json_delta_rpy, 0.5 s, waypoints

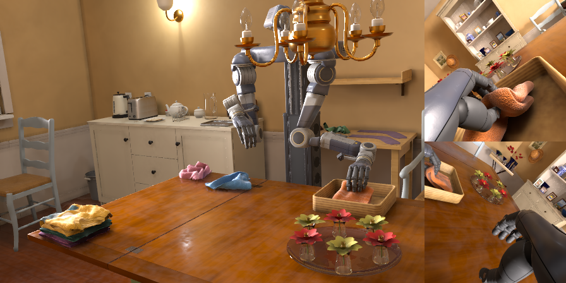R 399 24 973, 16 23 -96, 55 79 28, 60, tips 15 9 124, 21 84 125, 4 85 126, -13 85 122, -28 87 109. L 348 455 820, 59 9 -80, -79 -13 -60, 3, tips 12 -45 121, 26 -60 125, 4 -65 126, -13 -59 123, -28 -57 109. Base. Camera 1897 1068 1362, -75 -63 -19, -63 77 -7

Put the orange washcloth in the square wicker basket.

{"right": {"position": {"x": 0.0, "y": 0.2, "z": 0.1}, "rotation": {"roll": -0.3, "pitch": 0.1, "yaw": 0.0}, "thumb": {"thumb_x": 0.2, "thumb_y": -0.5, "thumb_z": 0.6}, "index": {"index_x": 0.0, "index_y": 0.2, "index_z": 0.0}, "middle": {"middle_x": 0.0, "middle_y": 0.2, "middle_z": 0.0}, "ring": {"ring_x": 0.0, "ring_y": 0.2, "ring_z": 0.0}, "little": {"little_x": 0.1, "little_y": 0.0, "little_z": 0.0}}, "left": {"position": {"x": -16.2, "y": -1.8, "z": -13.0}, "rotation": {"roll": -0.2, "pitch": 1.2, "yaw": 0.0}, "grip": 0.00, "thumb": {"thumb_x": 9.0, "thumb_y": -33.6, "thumb_z": -21.8}, "index": {"index_x": -5.3, "index_y": 21.9, "index_z": -10.4}, "middle": {"middle_x": 0.5, "middle_y": 17.1, "middle_z": -7.2}, "ring": {"ring_x": 0.5, "ring_y": 3.3, "ring_z": -1.2}, "little": {"little_x": 0.1, "little_y": 0.0, "little_z": 0.0}}, "base": {"forward": 0.2, "left": 0.3, "turn_left": 0.0}}
